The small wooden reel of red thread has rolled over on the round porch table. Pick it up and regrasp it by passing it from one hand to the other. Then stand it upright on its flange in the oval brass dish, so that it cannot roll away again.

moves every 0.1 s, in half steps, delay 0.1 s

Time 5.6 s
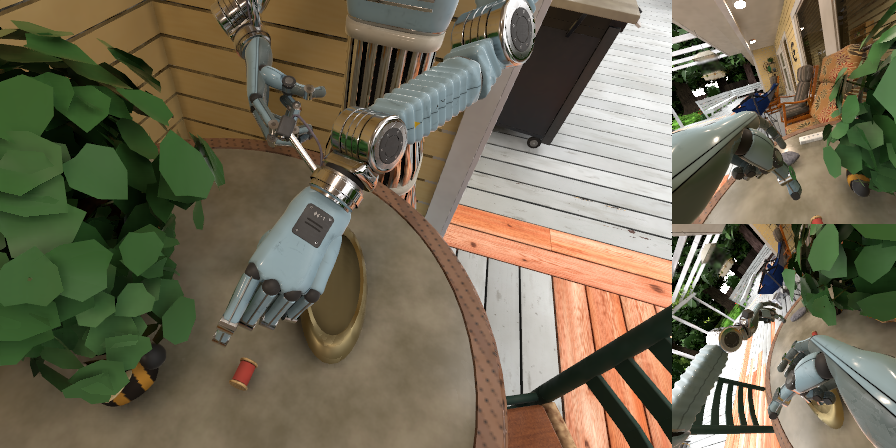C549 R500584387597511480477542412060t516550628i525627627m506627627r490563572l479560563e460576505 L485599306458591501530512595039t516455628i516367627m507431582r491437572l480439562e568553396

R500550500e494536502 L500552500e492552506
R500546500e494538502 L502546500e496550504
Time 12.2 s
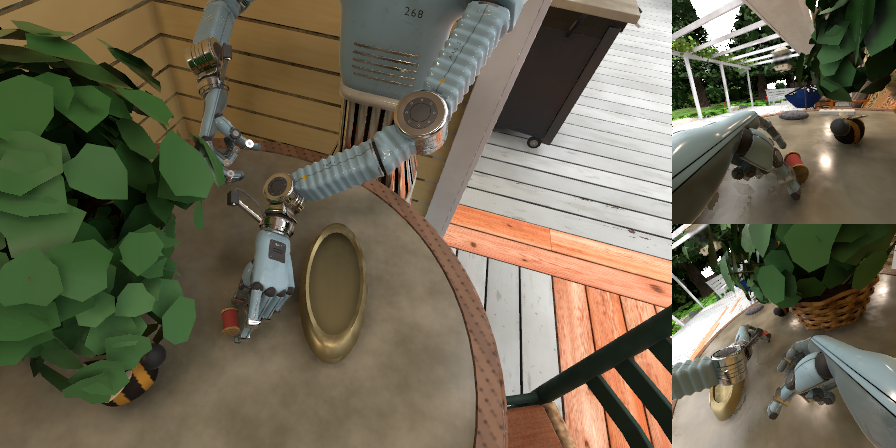C549 R466630410586548481461535415060t516550628i525627627m506627627r490563572l479560563e443586526 L472653329449580467475523594039t516455628i516367627m507431582r491437572l480439562e550593399

hold
Le496492496
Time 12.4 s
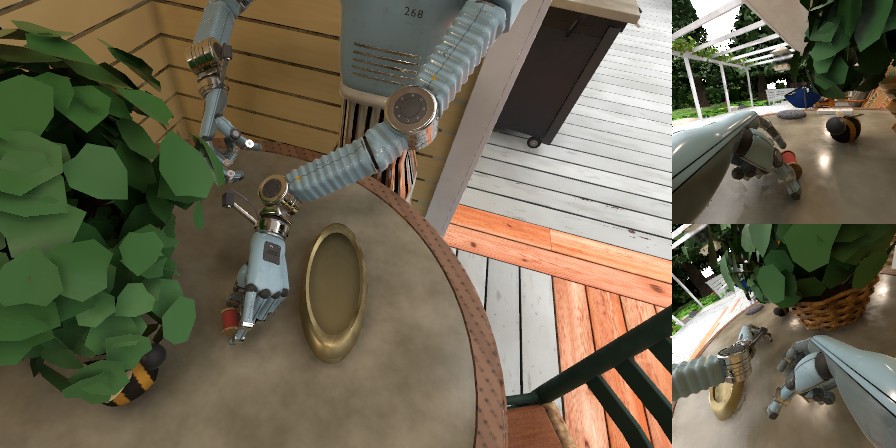C549 R466630410586548481461535415060t516550628i525627627m506627627r490563572l479560563e443586526 L470654329449580467475523594039t516455628i516367627m507431582r491437572l480439562e547592401

hold
hold
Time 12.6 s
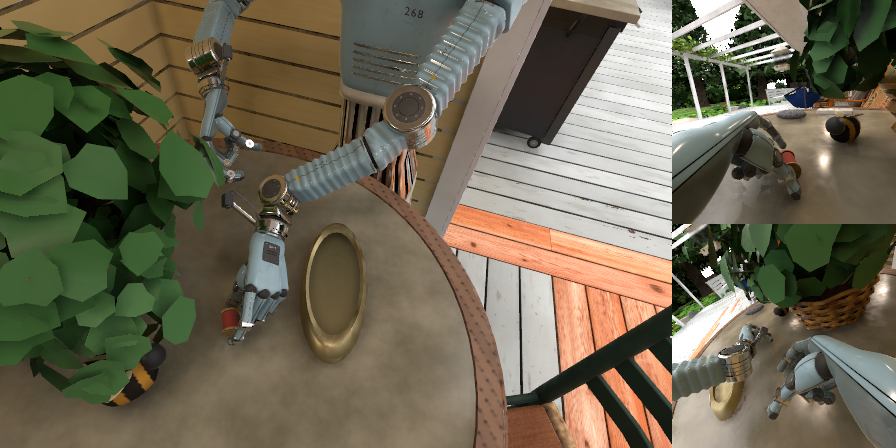C549 R466630410586548481461535415060t516550628i525627627m506627627r490563572l479560563e443586526 L470654329449580467475523594039t516455628i516367627m507431582r491437572l480439562e546592401

hold
Lt500489500i500512500
hold
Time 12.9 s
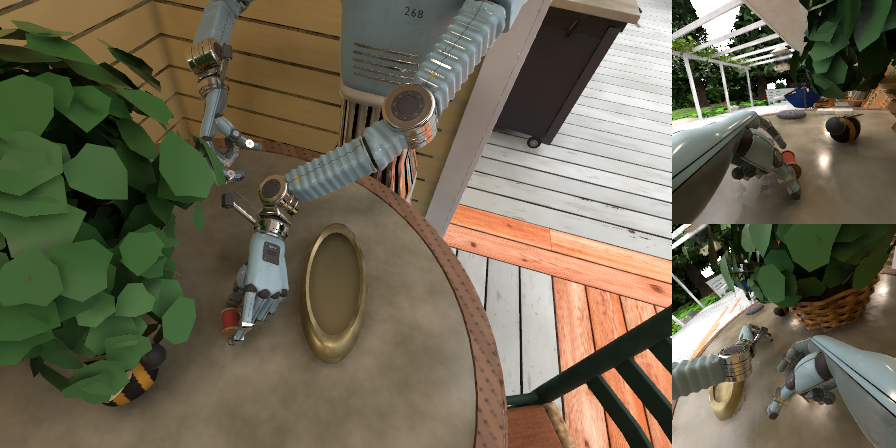C549 R466630410586548481461535415060t516550628i525627627m506627627r490563572l479560563e443586526 L470654329449580467475523594039t516455628i516367627m507431582r491437572l480439562e546591401

Lt500489499i500512500
Lt500489499i500512500
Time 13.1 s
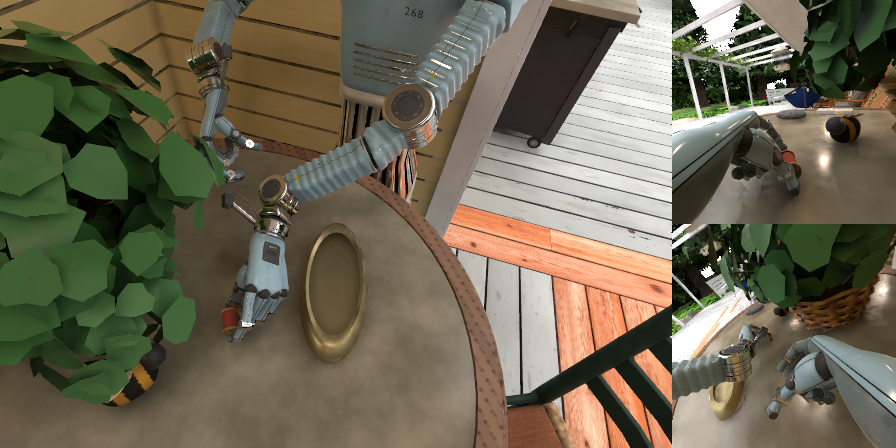C549 R466630410586548481461535415060t516550628i525627627m506627627r490563572l479560563e443586526 L470654329449580467475523594027t517448628i516377627m507431582r491437572l480439562e546591401

Lt499489499i500505500
Lt499500500i500502500
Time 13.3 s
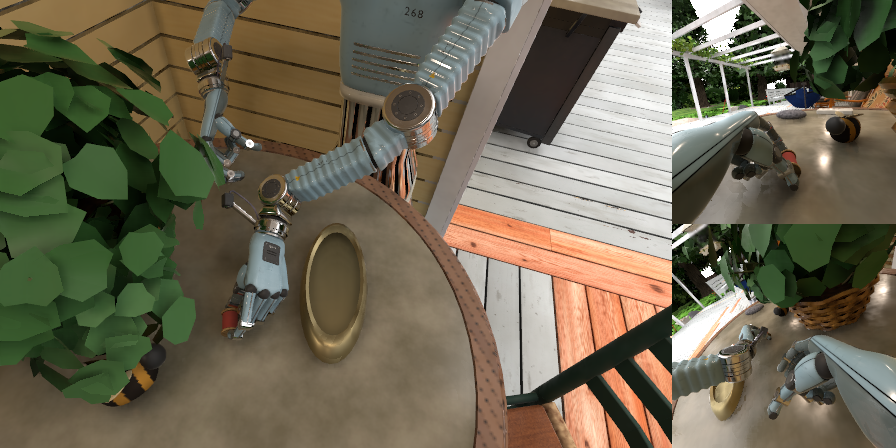C549 R466630410586548481461535415060t516550628i525627627m506627627r490563572l479560563e443586526 L470654329449580467475523594020t517443628i516382627m507431582r491437572l480439562e546591401

Lt499497500i501507499m500501497r500500497l500500498
Lt500494500i502513498m500501496r500501496l501500497
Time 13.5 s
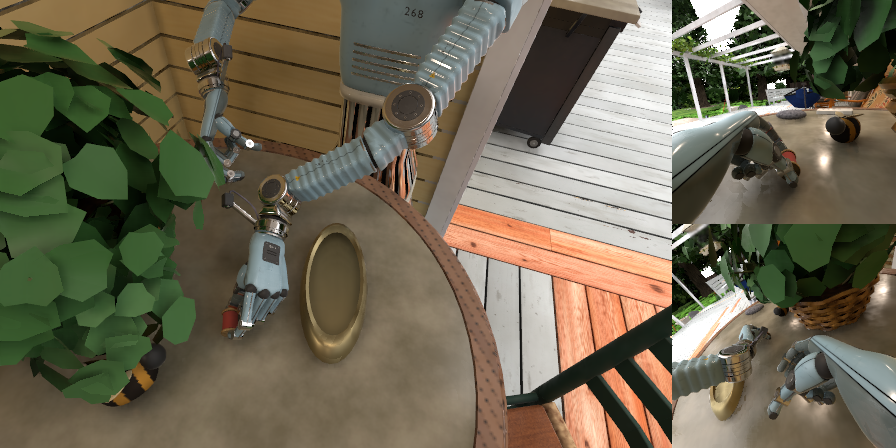C549 R466630410586548481461535415060t516550628i525627627m506627627r490563572l479560563e443586526 L470654329449580467475523594018t517441627i516381628m507431582r491437572l480439562e546591401

R504500498500498498500 L504488504502504500500t500491499i502514498l501500496
R508498494502498494500 L509466513502510500500t499490499i501515498m501501496r500500496l501500497
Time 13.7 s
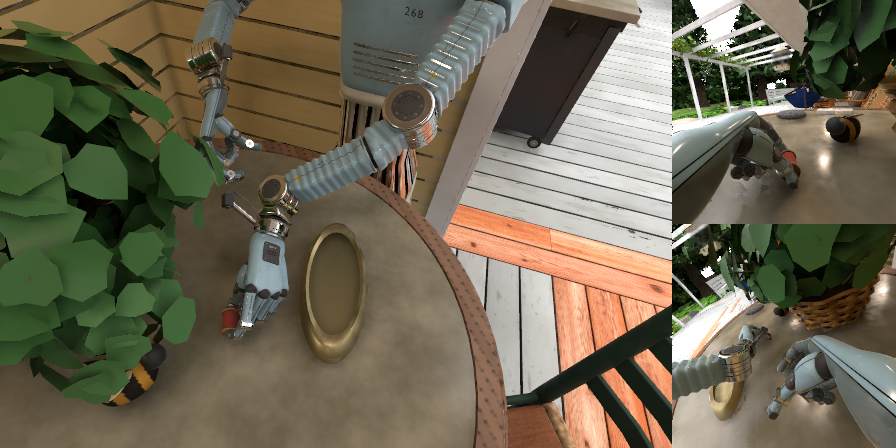C549 R466630410586548481461535415060t516550628i525627627m506627627r490563572l479560563e443586526 L470654329449580467475523594017t517441628i516383627m507431581r491437570l479439560e546591401

R515496489502500492500 L515456517500518500500m501501496r500500496l501500497
R521496487503500490500 L519460521500528502500m501501496r500500496l500500497
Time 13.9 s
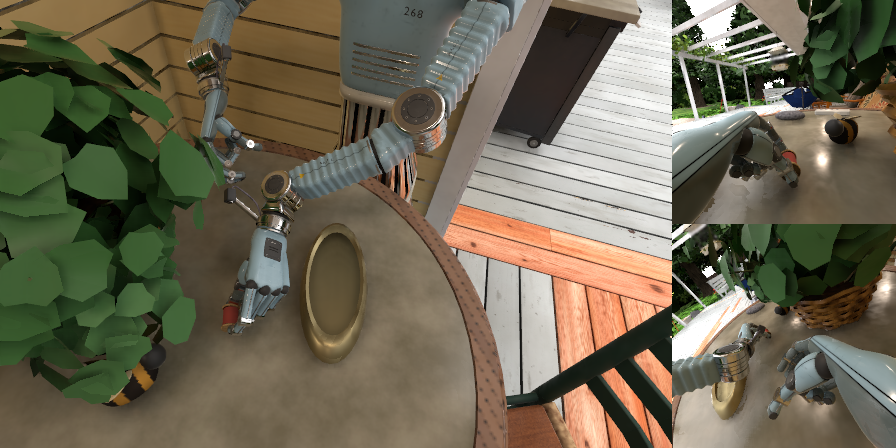C549 R466630409587546482463536415060t516550628i525627627m506627627r490563572l479560563e443586525 L471650330448580469478522595016t517440628i516383627m507431580r491438568l480439558e552591396

R523496485503498488500 L523466525502534502500t499491499i502514498r499500496l500500497
R523496485503498486500 L524468529502536502500
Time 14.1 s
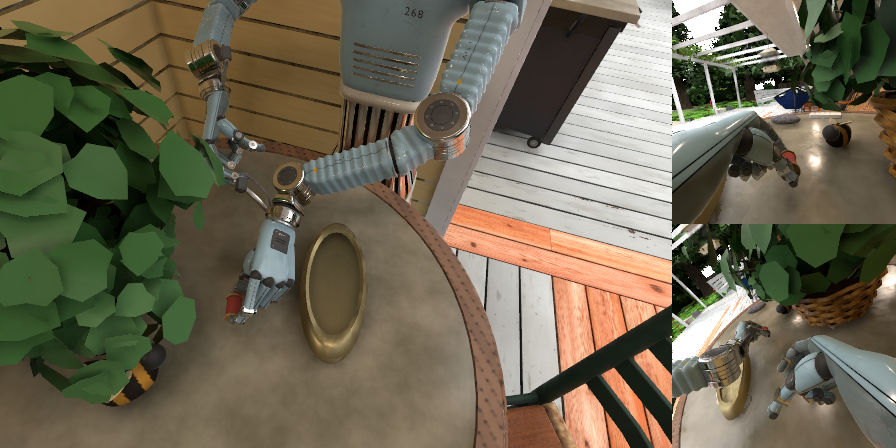C549 R469629408589543482464539415060t516550628i525627627m506627627r490563572l479560563e443587524 L473646333445580475487522597016t517440628i516383627m507431580r491438565l479439556e561589389

R521496485505498488500 L526468534502536504500r500500496l500500497e584466461
R523496485505498488500 L530468540502536504500
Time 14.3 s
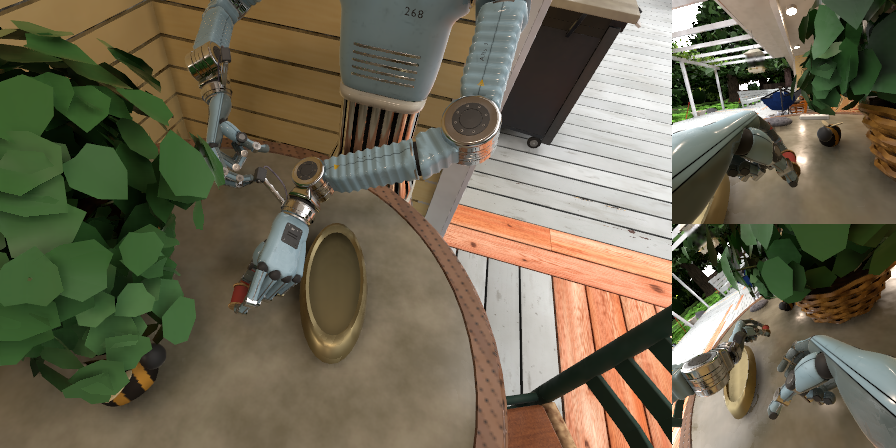C549 R471629406591538483467541415060t516550628i525627627m506627627r490563572l479560563e442589522 L475643337442580483500521598016t517440628i516383627m507431580r491438563l479439554e571586385

R523496485503498488500 L532468542502538502500r500499497l500499497
R523496483503498488500 L536470544502538502500
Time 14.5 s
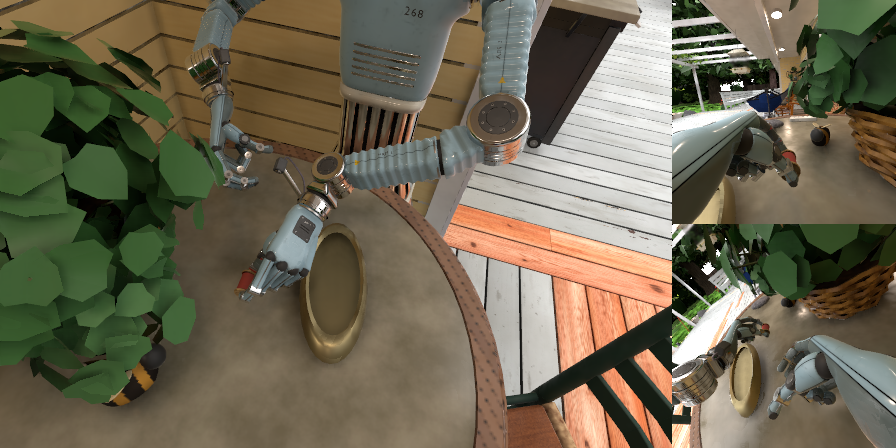C549 R474628404593534485470544416060t516550628i525627627m506627627r490563572l479560563e442590519 L478639341439579491513521597016t517439628i516383627m507431580r491439561l479439553e580582381

R521496483503498488500 L537470548502536502500e577460484
R523496485505498488500 L537470552502536502500r499498499e575462490
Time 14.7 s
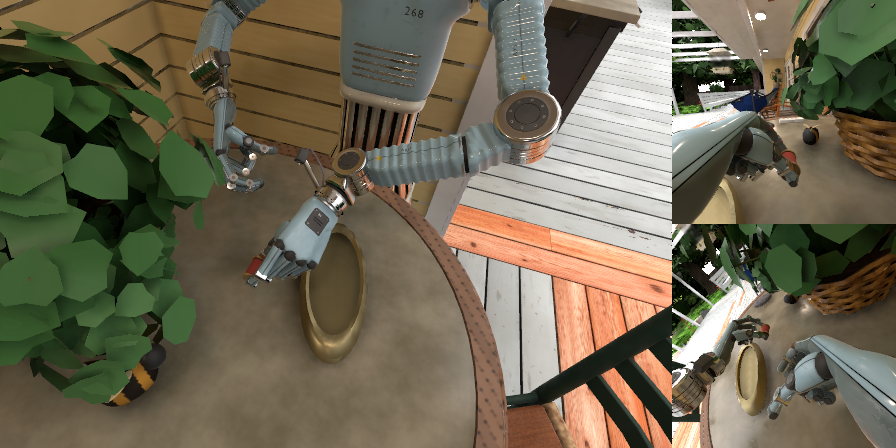C549 R477627403594530486473547416060t516550628i525627627m506627627r490563572l479560563e441591517 L482636346438578500526521594016t517439628i516383627m507431580r491438560l478438551e589579379

R523496485505498488500 L539470552502538502500e574462496
R523496485503498488500 L541472552502538502500e572464502
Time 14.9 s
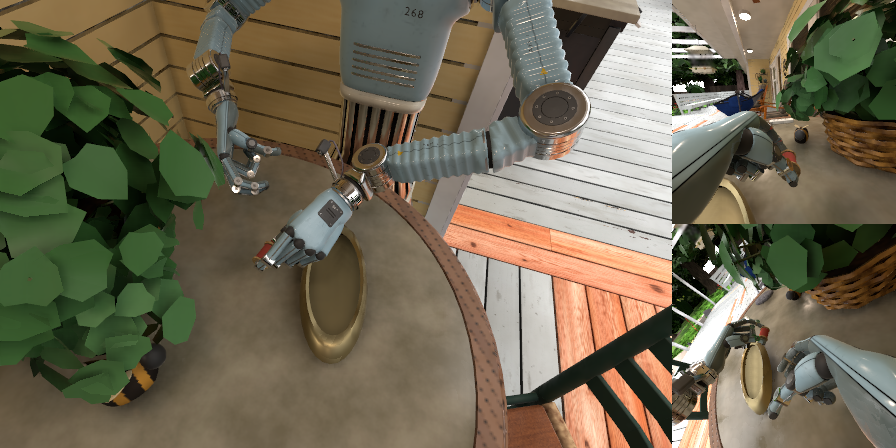C549 R479627401596526487476549417060t516550628i525627627m506627627r490563572l479560563e441593515 L486632352438578508538521590016t517439628i516383627m507431580r491438559l478438551e597574378

R523496485503498488500 L541472554502538504500r499498499e570468508
R523496485503498488500 L543472557502536504500
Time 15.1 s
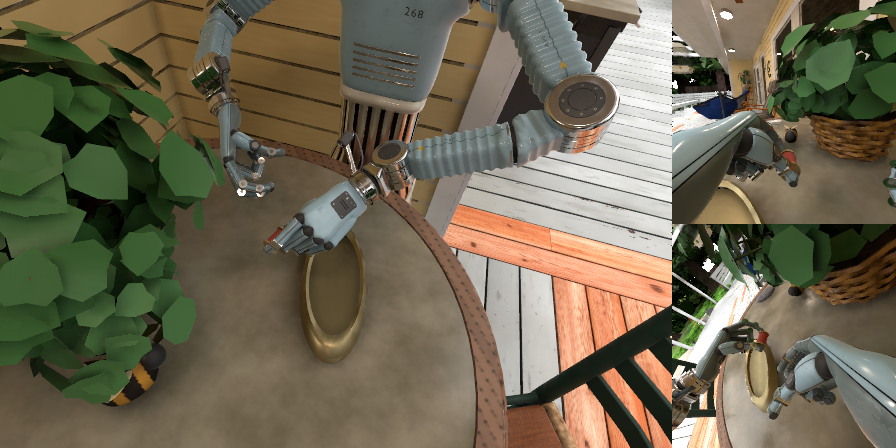C549 R482626399597521488479551417060t516550628i525627627m506627627r490563572l479560563e441595512 L491629358439578517550521584016t517439628i516383627m507431580r490437559l478438551e605570378

R523496485503500486500 L543472557502536502500
R521496485503500486500 L541472556502538502500
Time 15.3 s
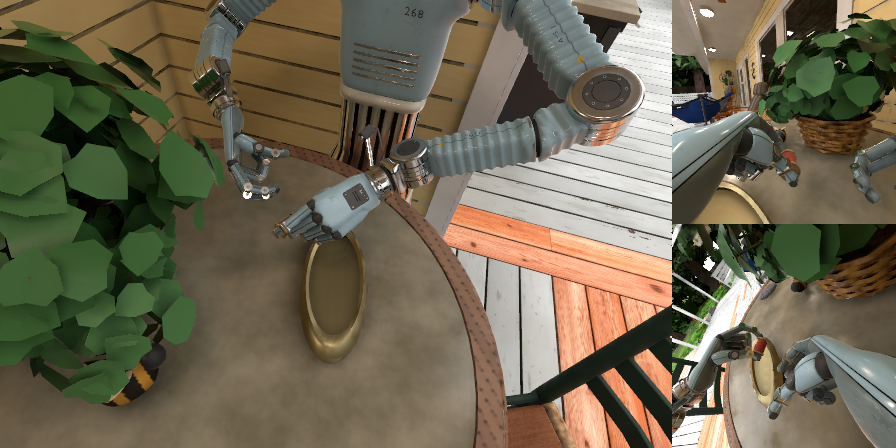C549 R484626398598517489482553417060t516550628i525627627m506627627r490563572l479560563e441596510 L495626365441577526561521576016t517439628i516383627m507431580r490435558l478438551e613567379

R521496485505498488500 L541474556502538502500
R523496485505498488500 L539476554502536502500
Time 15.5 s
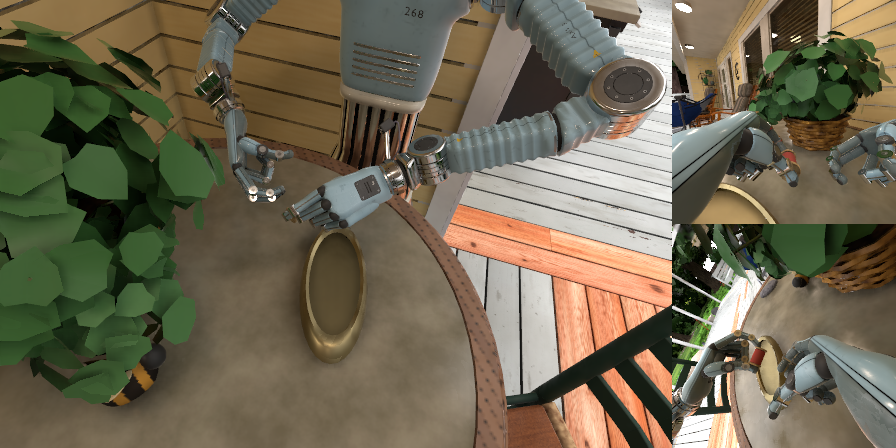C549 R487625396599511489485555418060t516550628i525627627m506627627r490563572l479560563e442598508 L500623372445576534571521567016t517439628i516383627m507431580r490435558l478438551e620566382

R523496485503498488500 L539474552504536502500
R523496485503498488500 L537474550502538502500
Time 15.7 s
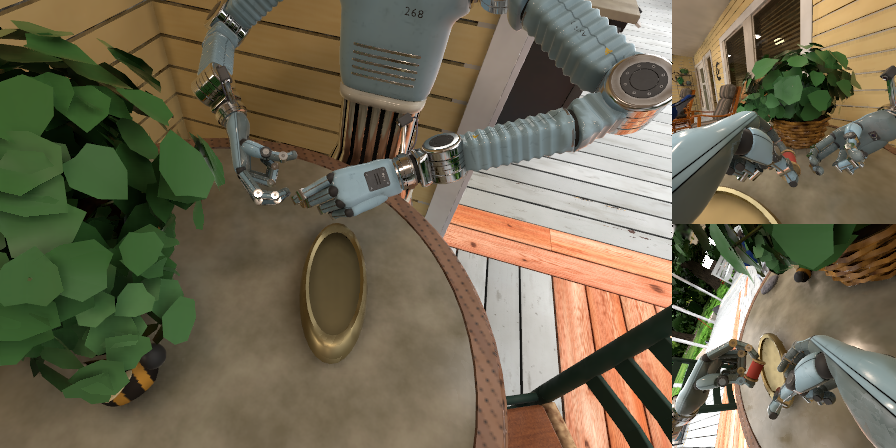C549 R489624394599507491488557419060t516550628i525627627m506627627r490563572l479560563e442599505 L504620378450576541579522557016t517439628i516383627m507431580r490435558l478438551e626566385

R521496487503498490500 L532476544502534502500
R517496489502500492500 L524480533502526502500
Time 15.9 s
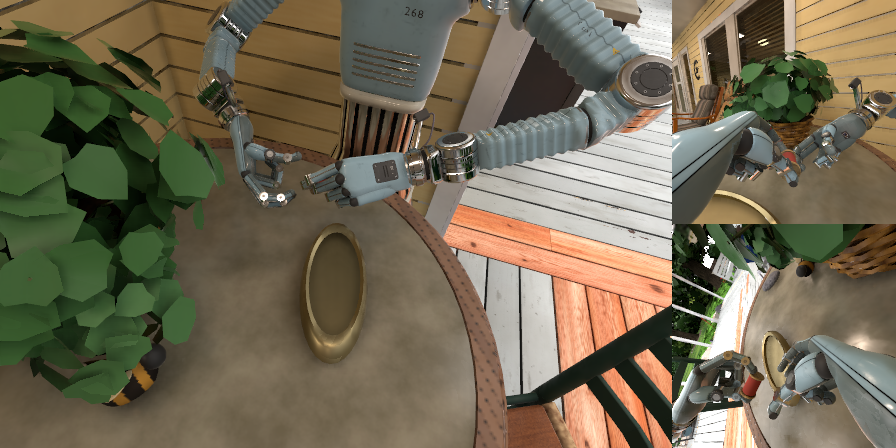C549 R492624393600502492492559419060t516550628i525627627m506627627r490563572l479560563e443601503 L509617384455575548586522546016t517439628i516383627m507431580r490435558l478438551e631567389

R510500495502500494500 L513486521502518502500
R504500498 L506494508
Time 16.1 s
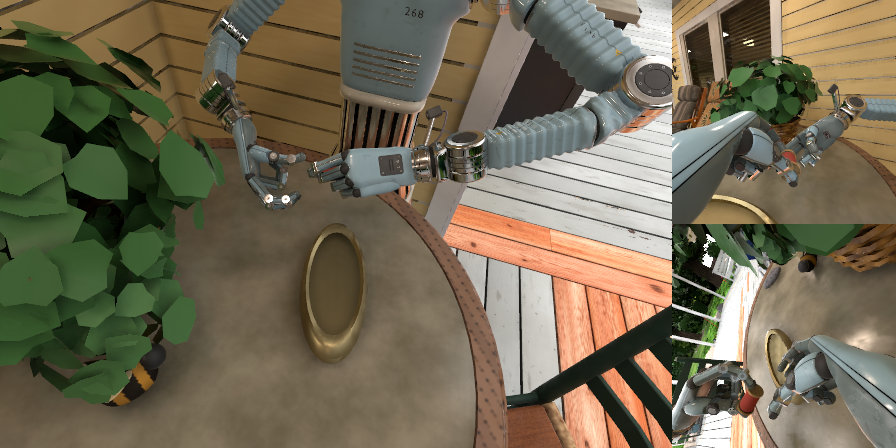C549 R494623391600499492494560420060t516550628i525627627m506627627r490563572l479560563e443602502 L512615388460575553590522537016t517439628i516383627m507431580r490435558l478438551e633569391

hold
hold
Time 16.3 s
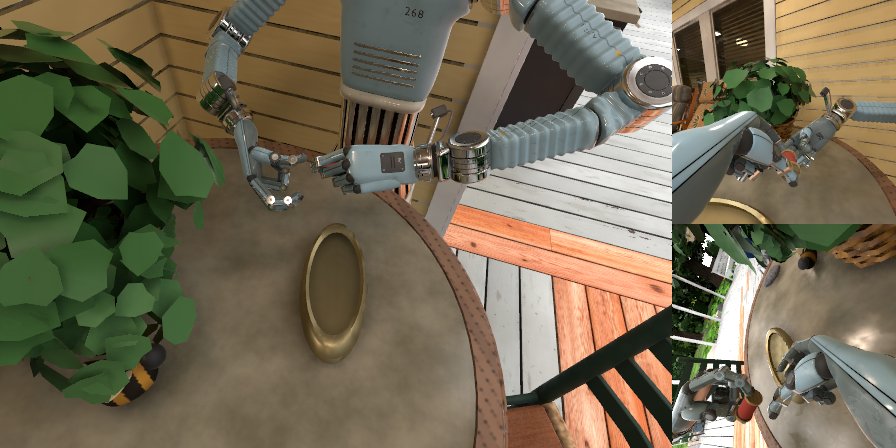C549 R495623391600498492495560420060t516550628i525627627m506627627r490563572l479560563e444602501 L512614389462574555591522534016t517439628i516383627m507431580r490435558l478438551e634569392

R518492503500508496500t500504500i500495500m500495500
R538484504502514492500
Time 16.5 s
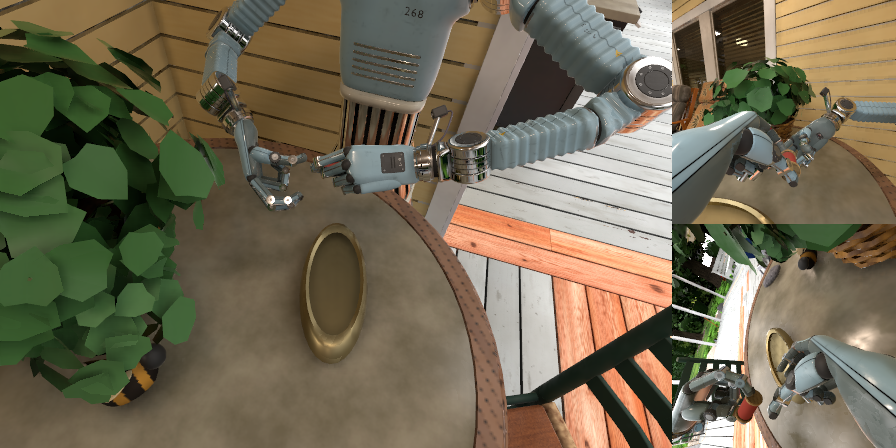C549 R495623391600498492495560420060t516550628i525627627m506627627r490563572l479560563e444602501 L512614389462574555591522534016t517439628i516383627m507431580r490435558l478438551e634570392

R552476503502512492500t500504500i500495500m500495500
R556476501500510494500t500504499i500497500
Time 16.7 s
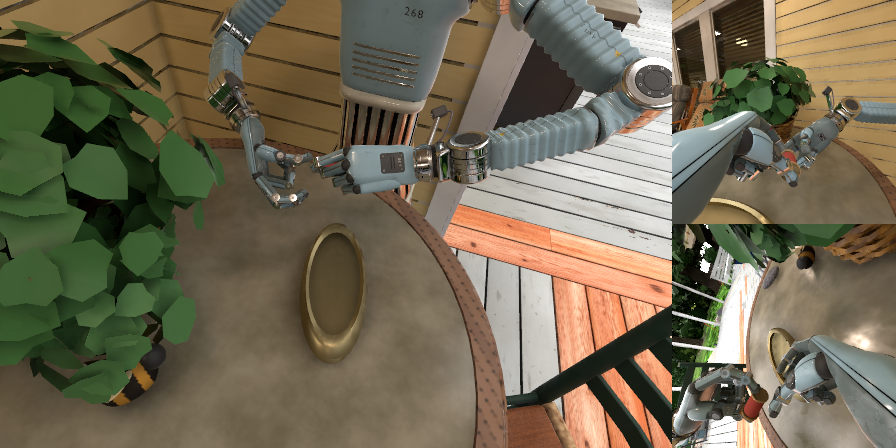C549 R499621391599495487492561421053t516553628i525623627m506623627r490563572l479560563e445603503 L512614389462574555591522534016t517439628i516383627m507431580r490435558l478438551e634570392

R544480499
R528486498t500501500i500498500m500498500r500500499l501501499 L500500502
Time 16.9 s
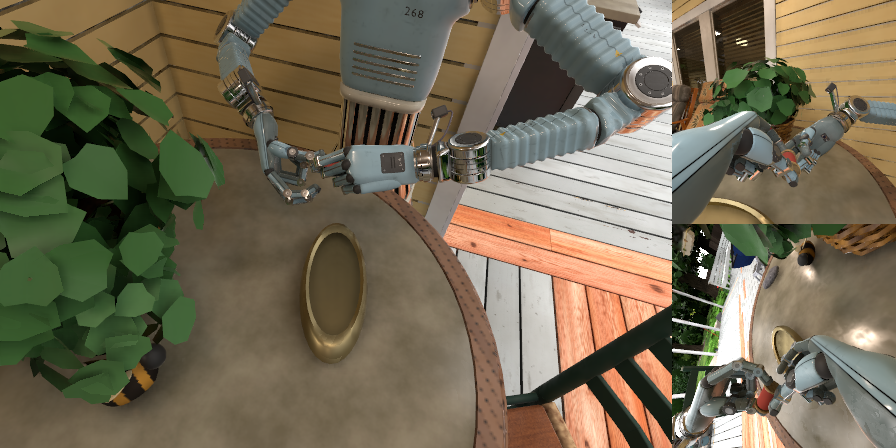C549 R505619391598493483491561422050t516555628i525621627m506621627r490563572l479560563e448606503 L512614389462574555591522534016t517439628i516383627m507431580r490435558l478438551e634570392

R512492499t500501500i500499500m500499500r500501500
Rr500500501l501500500
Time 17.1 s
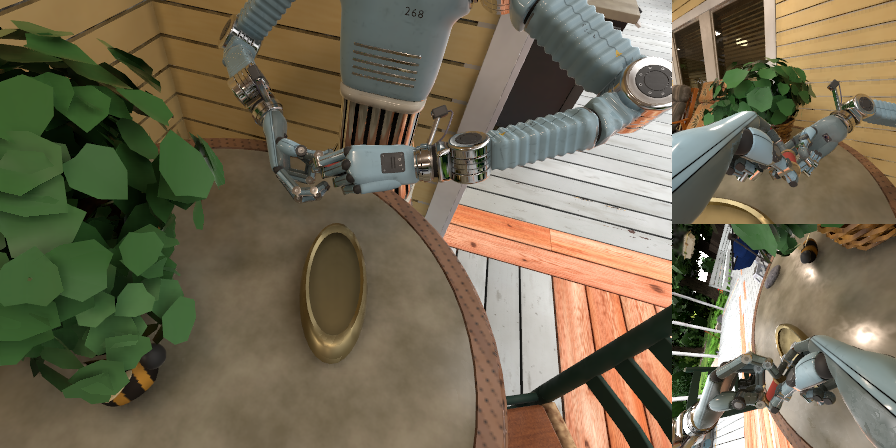C549 R508617391598492482490561422046t516558627i525620627m506621627r490563571l479560563e450607502 L513614389462574555591522534016t517439628i516383627m507431580r490435558l478438551e634570392

Rr500500501
hold
Rt500506499i500494500m500494500
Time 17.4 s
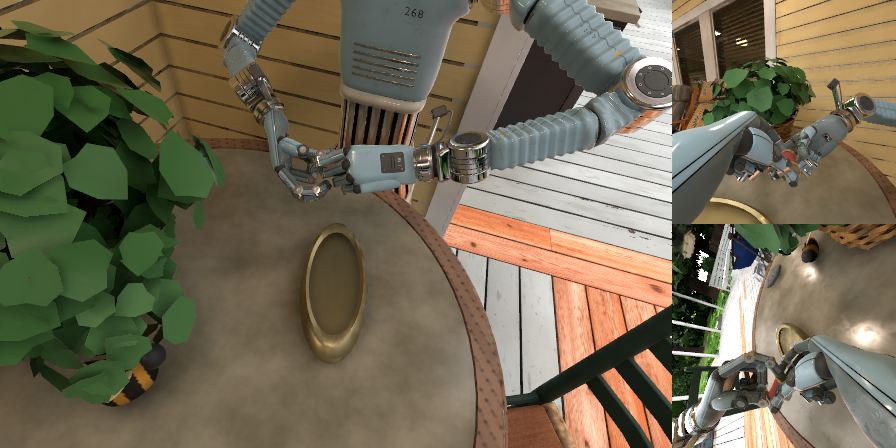C549 R508617391598492482491561422045t517558628i525620627m506620627r491563572l479560563e450607502 L512614389462574555591522534016t517439628i516383627m507431580r490435558l478438551e634570392

R504498500t499512501i500488500m500488500
R506498500t500512499i500488500m500488500
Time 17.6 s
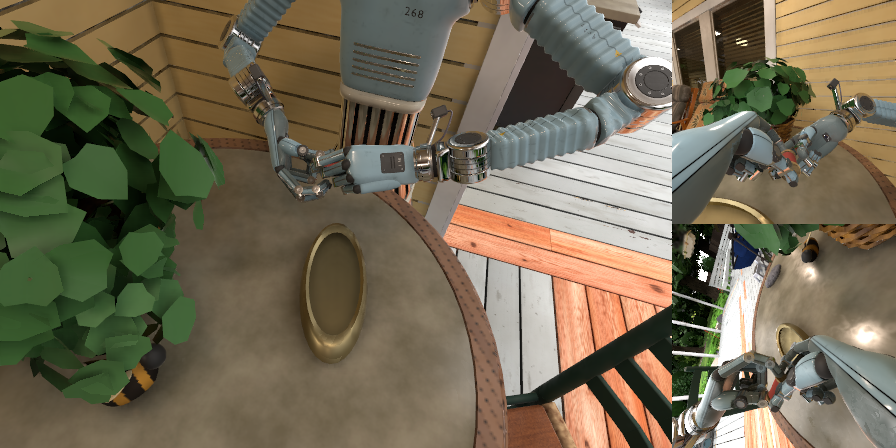C549 R508617391598492482491561422039t516561627i525616627m506617627r491563572l479560563e450607502 L512614389462574555591522534016t517439628i516383627m507431580r490435558l478438551e634570392

R506498500t500505501i500496500m500496500r500500499l501500499
Rt500505497i500497499m500497499r500500497l501500497
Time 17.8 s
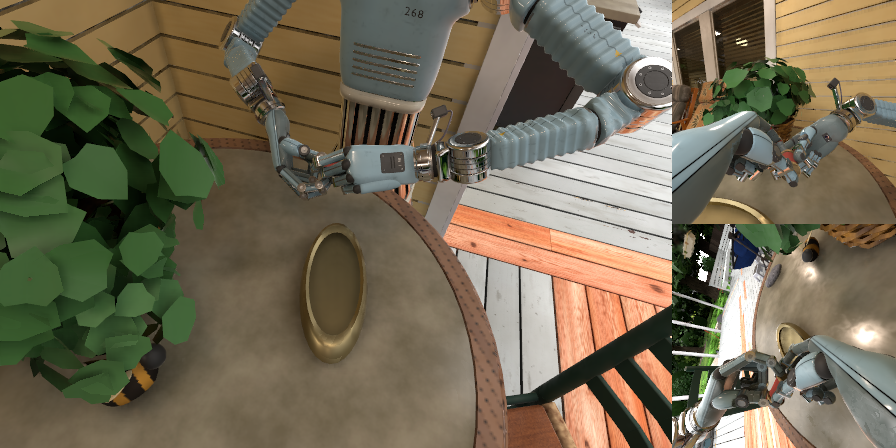C549 R509617391598492482491561422024t516569628i526609628m506609627r491563572l479560563e450608502 L512614389462574555591522534016t517439628i516383627m507431580r490435558l478438551e634570392

Rt501508497i499495499m500496499r500499496l501500496
Rt501510497i499494499m500494499r500500496l501500496 L500500500
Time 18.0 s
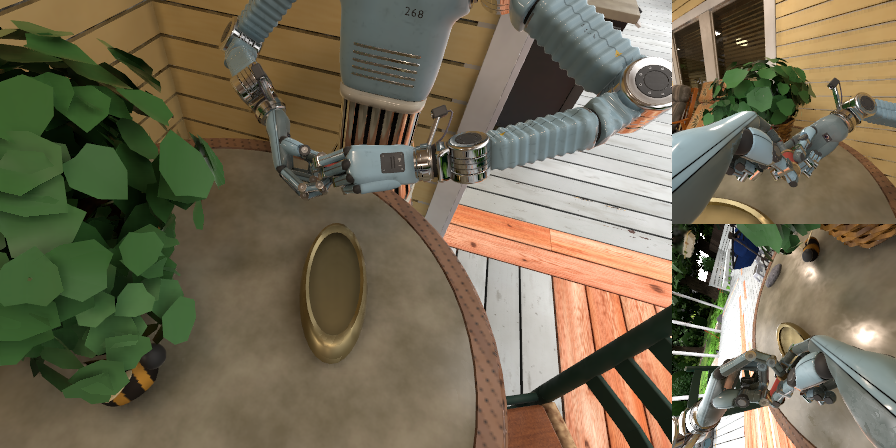C549 R509616391598492482491561422023t516569627i526609627m506609627r491563570l480560561e450608502 L512614389462574555591522534016t517439628i516383627m507431580r490435558l478438551e634570392

R500500500t501510498i499493499r500500496l501500496
Rm500493498r500500496l501500497
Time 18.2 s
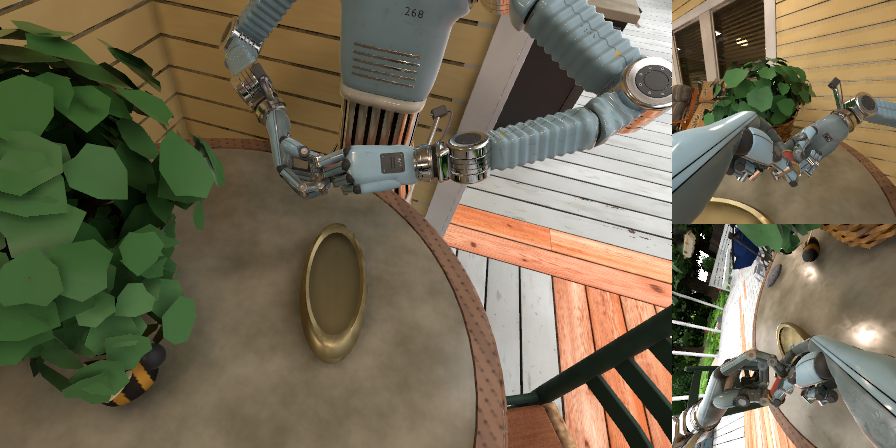C549 R509616391598492482490561422021t516571626i526609627m506609627r491562567l480560559e450608502 L512615389462574555591522534016t518439628i516383627m507431580r490435558l478438551e634570392

Rr499500496l501500497 Lt498494500i502511499m500501497
Rr499500496l500500497 Lt500498500i501504500m500500499
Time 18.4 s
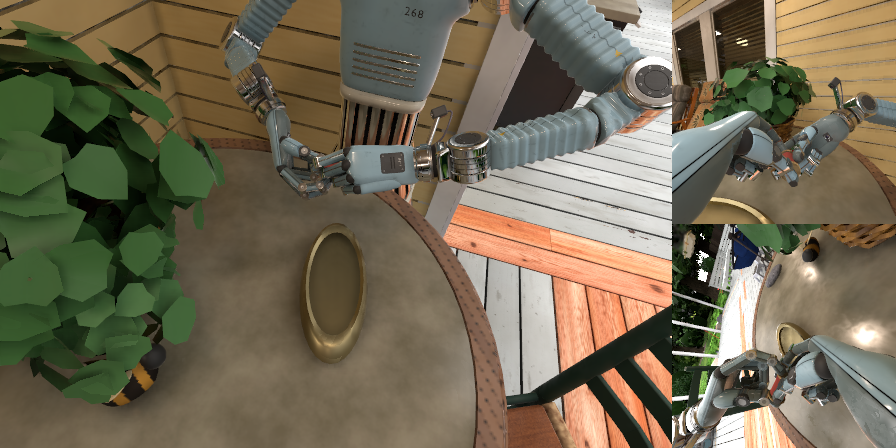C549 R509616391598492482490561422021t516571626i526609627m506609627r491562565l480561557e450608502 L512615389462574555591522534016t518439628i516383627m507431580r490435558l478438551e634569392

Lt500501500i500499500m500501500
Rr500500497l500500497 Lt500504500i500497500m501500500
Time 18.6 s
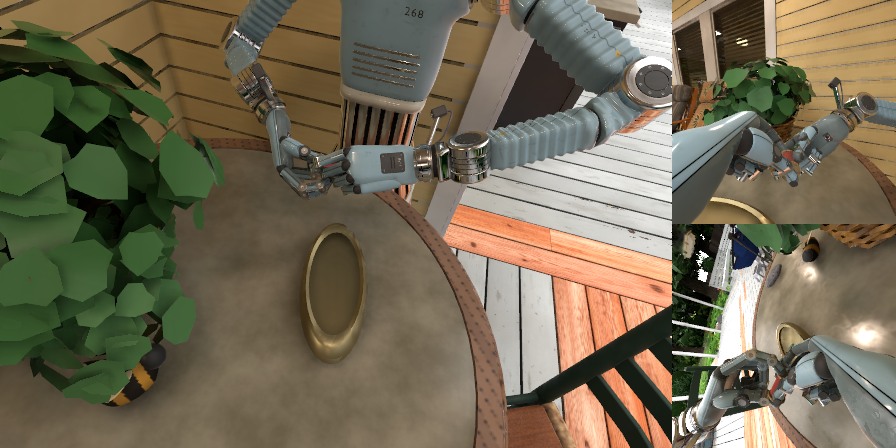C549 R509616391598492482490561422021t516571626i526609627m506609627r491562563l479561555e450608502 L512615389462574555591522534016t518439628i516382628m506431580r490435558l478438551e634569392

Lt500506500i500496499
Ri499492498r500501498l500501497 Lt499516500i501485500r501503504l501502504
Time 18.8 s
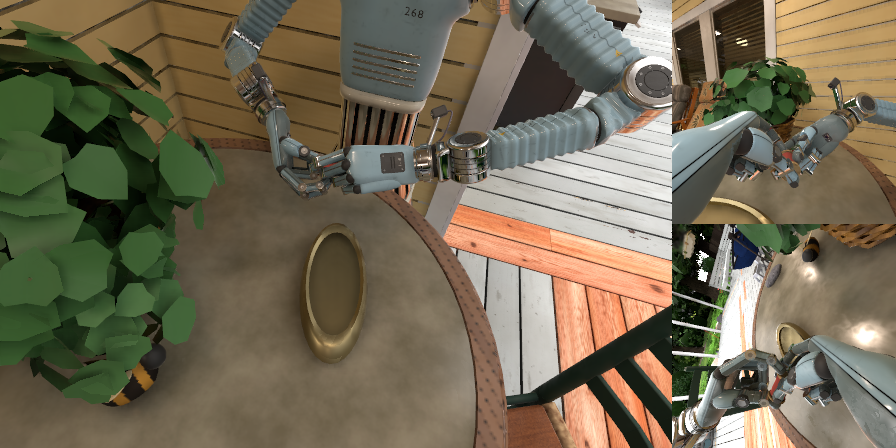C549 R509616391598492482490561422021t516572626i526609627m506609627r491562561l479561553e450608502 L512615389462574555591522534019t518441628i516379628m507432581r490435558l478438551e634569392

Lt498513500m500499500r501503506l501501504
Rr499502498l500501498 Li501492500r500499506l501501507
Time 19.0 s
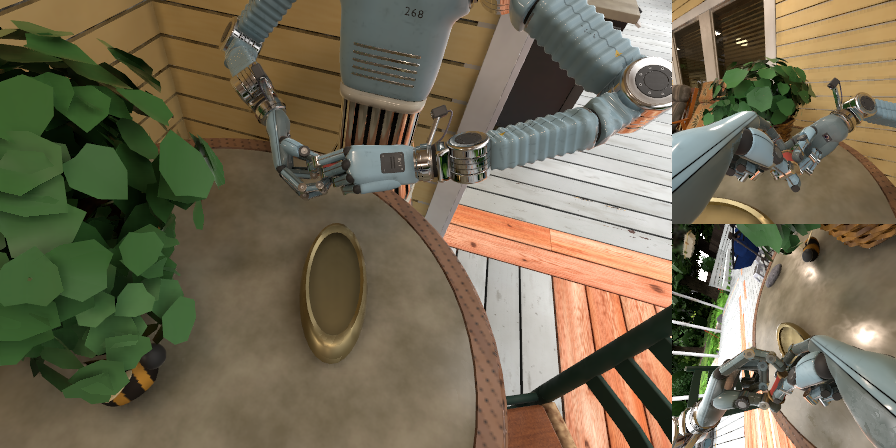C549 R509616391598492482491561422021t516572626i526609627m506609627r491562560l478562552e450608502 L512615389462574555591522534032t518450628i516370628m507432581r491437560l478439553e634570392

Li500499500m500499500r500500505
Li500501500l501500502
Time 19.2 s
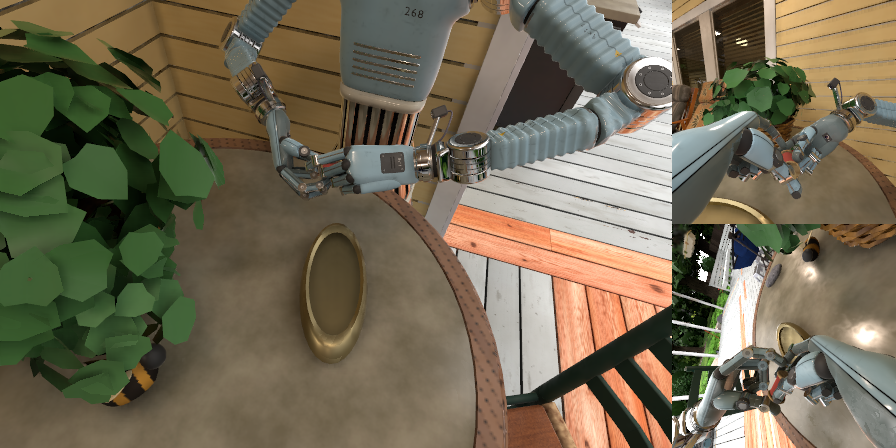C549 R509616391598492482491561422021t516572626i526609627m506609627r491563559l478562551e450608502 L512615389462574555591522534039t517455628i517366628m507431581r491437564l479439557e634570392

Rr500502499 L500498498t499500500r500500503l501500502
L505486490r500500503l501500502
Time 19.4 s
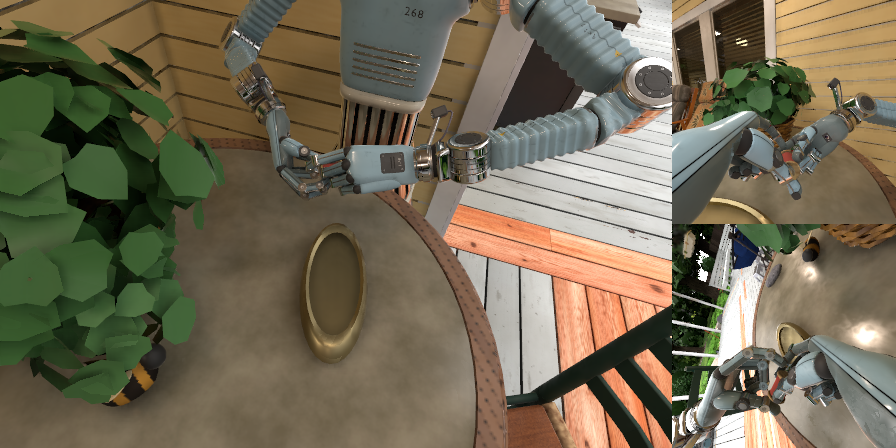C549 R509616391598492482491561422021t516572626i526609627m506609627r490564558l478562551e450608502 L512615389462574555591522534040t517455628i516367628m507431581r491438566l479439558e634570392

L513472477l501500502
L524460463r500500503l501500502
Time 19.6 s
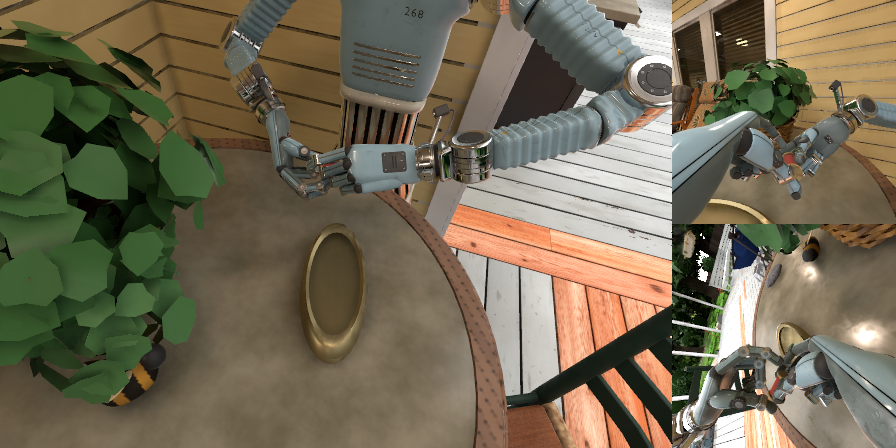C549 R509616391598492482491561422021t516572626i526609627m506609627r491565557l478562550e450608502 L513612387462574555591522534039t517455628i516367628m507431581r491437569l479439560e634569392

R500500498500500502500 L535452452l501500502
R493506488500500506500 L549450445
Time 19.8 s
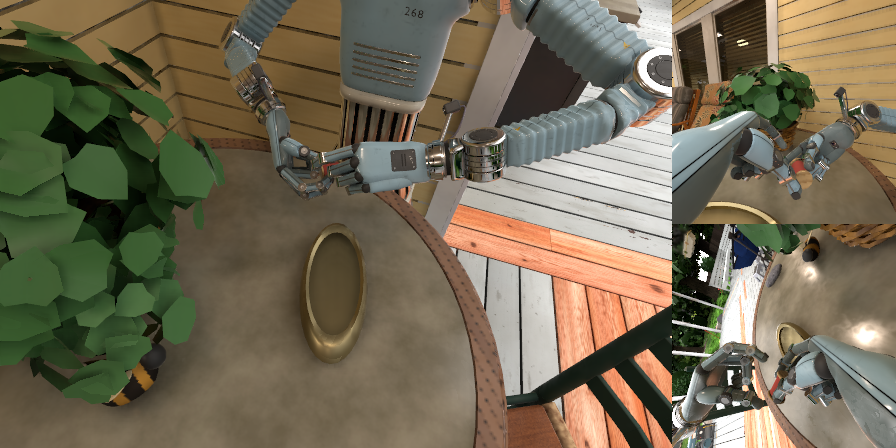C549 R509616391598492482491561421021t516572626i526609627m506609627r491565557l478562550e450608502 L516608383462574555591522534039t517455628i516367628m507431581r491438570l479439561e636566392

R487514477499500512500 L557452441498502502500r499499501
R492512473497500522500 L562456439
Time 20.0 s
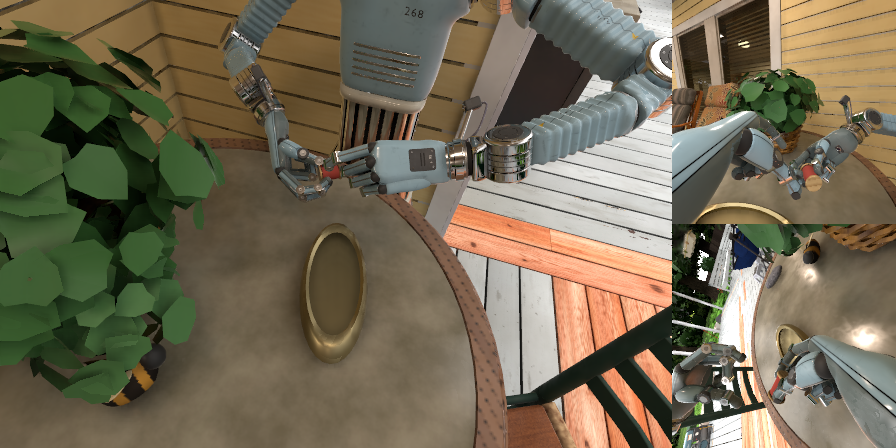C549 R508618389598495482489561421021t516572626i526609627m506609627r491565557l478562550e450608501 L522602376462575555591522534039t517455628i516367628m507431581r491437571l479440562e639563394

R498506474494502532500 L561460441
R501504474494504536500 L553466453
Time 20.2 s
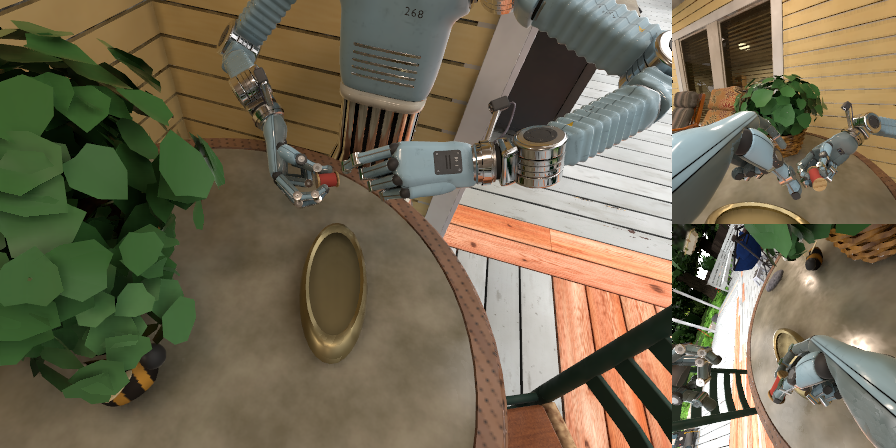C549 R508619386598505482483558420021t516572626i526609627m506609627r491565557l478562550e450609498 L529597369461575554591523533039t517455628i516367628m507431581r490437571l479439562e641560395

R504504472494504536500 L538472466
R506504470494502534500 L517484481
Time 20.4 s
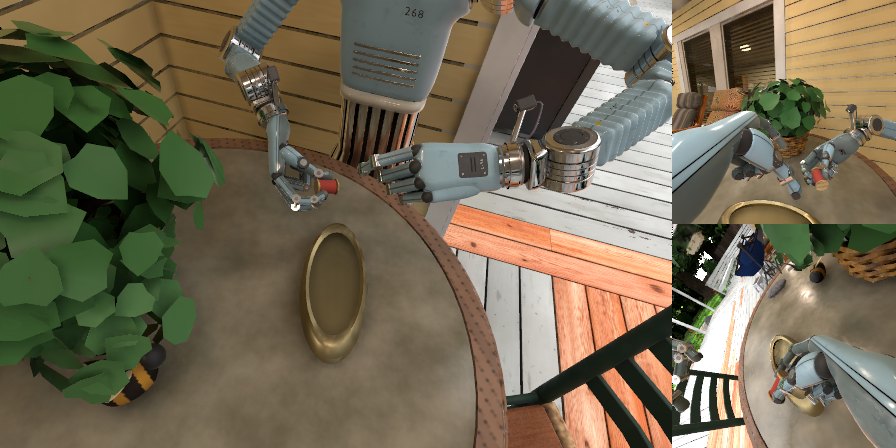C549 R508621383596518481474553419021t516572626i526609627m506609627r491565557l478562550e451610494 L535594364461575554591523533039t517455628i516367628m507431581r490437571l479439563e643558396

R506504468494502534500
R508506468494502536500
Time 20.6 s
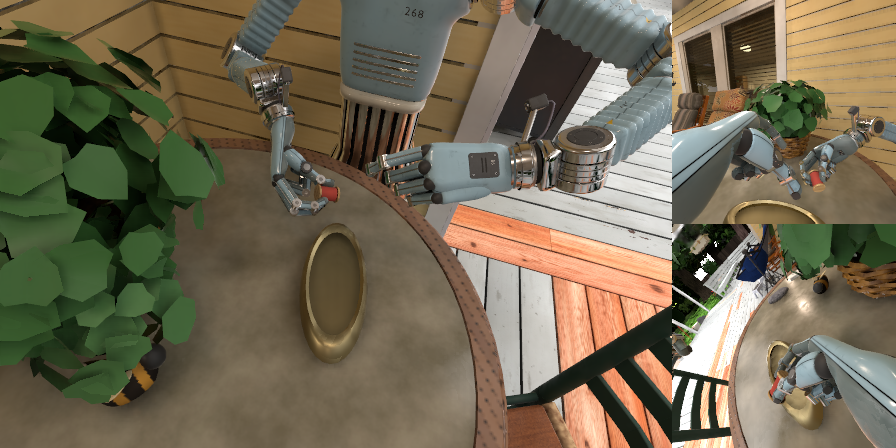C549 R508622379593530480467547418021t516572626i526609627m506609627r491565557l478562550e452612489 L536592363461575554591523533039t517455628i516367628m507431581r490437571l479439563e643556397

R510508467494502536500
R512508467494502534500
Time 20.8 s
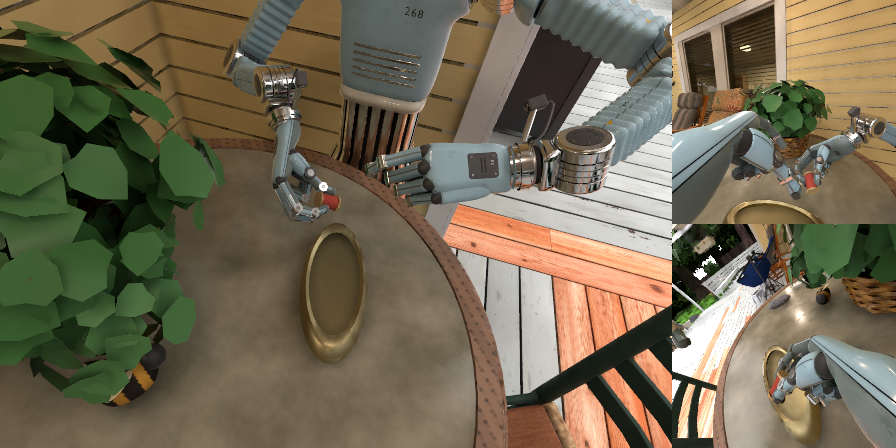C549 R509623375588542478460540418021t516572626i526609627m506609627r491565557l478562550e454614484 L536592363461575554592523533039t517455628i516367628m507431581r490437571l479439563e643557396

R512510467494502534500
R512510467494502534500
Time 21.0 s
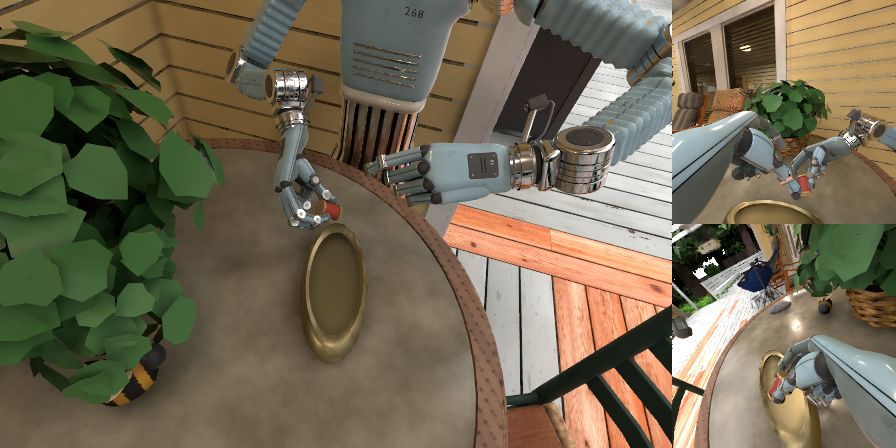C549 R510625371582553476455533417021t516572626i526609627m506609627r491565557l478562550e457615479 L536592363461575554592523533039t517455628i516367628m507431581r490437571l479439563e643557396

R512510467494502534500
R512512469492502536500
